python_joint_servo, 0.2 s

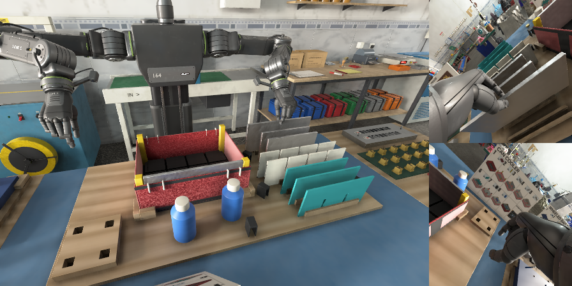R joints 112 74 -112 122 65 -63 55, 494 -295 207, 0 0 -100, 100 -1 0, 21, tips 12 16 104, 13 63 105, 5 37 62, -8 34 55, -18 33 50. L joints 114 96 -124 133 51 -55 51, 424 353 145, 4 0 -100, -100 -4 -4, 0, tips 13 -30 104, 14 -46 105, 6 -37 58, -8 -34 52, -17 -33 47. Torso joints 730. Base. Camera 1034 -86 482, -82 25 -52, 28 96 1
right.servo_j([1.954, 1.299, -1.950, 2.134, 1.133, -1.095, 0.962])
right.gripper.move(0.021)
right.move_thumb(0.012, 0.016, 0.104)
right.move_index(0.013, 0.063, 0.105)
right.move_middle(0.005, 0.037, 0.062)
right.move_ring(-0.008, 0.034, 0.055)
right.move_little(-0.018, 0.033, 0.050)
left.servo_j([1.993, 1.667, -2.171, 2.313, 0.898, -0.969, 0.894])
left.gripper.move(0.000)
left.move_thumb(0.013, -0.030, 0.104)
left.move_index(0.014, -0.046, 0.105)
left.move_middle(0.006, -0.037, 0.058)
left.move_ring(-0.008, -0.034, 0.052)
left.move_little(-0.017, -0.033, 0.047)
torso.move(0.730)
base.move(0.000, 0.000, 0.000)

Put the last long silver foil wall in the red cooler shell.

right.move_middle(0.005, 0.037, 0.061)
right.move_little(-0.017, 0.033, 0.049)
left.servo_j([2.067, 1.675, -2.028, 2.331, 1.086, -1.116, 0.801])
left.move_thumb(0.014, -0.043, 0.099)
left.move_index(0.016, -0.034, 0.100)
left.move_middle(0.006, -0.037, 0.056)
left.move_ring(-0.009, -0.034, 0.051)
left.move_little(-0.017, -0.033, 0.045)
